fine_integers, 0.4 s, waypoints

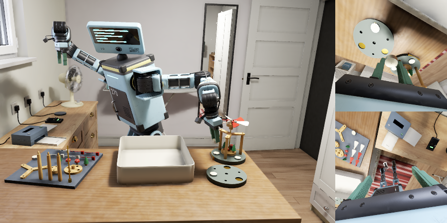R 412 -132 490, 0 0 -100, 0 -100 0, 110. L -90 727 178, -24 7 -97, -30 -95 1, 33. Base. Camera 864 1630 666, -56 -78 -27, -82 58 3
41183,-13228,49012,-31400,-32,11,11000,-8979,72687,17831,-30510,4753,3886,3337,0,0,0

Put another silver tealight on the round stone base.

41203,-13179,49009,-31409,-33,15,11000,-13953,77131,10099,-30800,2941,3919,2984,-13,-6,2
